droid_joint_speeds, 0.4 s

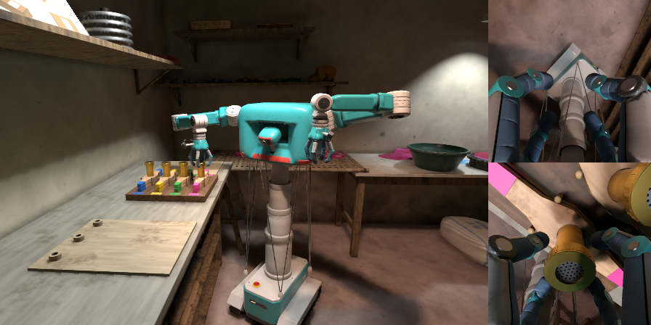R joints 58 68 -50 128 -94 96 43, 361 -266 142, 1 0 -100, -89 -45 -1, 57, tips 0 -35 123, 35 0 123, 0 35 123, -35 0 123. L joints 78 90 -62 128 -73 91 55, 342 332 239, -1 0 -100, 100 -4 -1, 45, tips 0 29 124, 30 0 123, 0 -29 123, -30 0 123. Torso joints 473. Base. Camera 1372 678 499, -80 -54 -25, -56 83 -1

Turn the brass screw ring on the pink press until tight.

[0.07, 0.05, -0.09, 0.01, 0.03, -0.07, -2.02, 0.55, 0.000, 0.000, 0.000, 0.000, 0.000, 0.000, 0.000, 0.000, 0.000, 0.000, 0.000, 0.000, 0.00, 0.00, 0.00, 0.00, 0.00, 0.00, 0.00, 0.64, 0.000, 0.000, 0.000, 0.000, 0.000, 0.000, 0.000, 0.000, 0.000, 0.000, 0.000, 0.000, 0.000, 0.000, 0.000, 0.000]
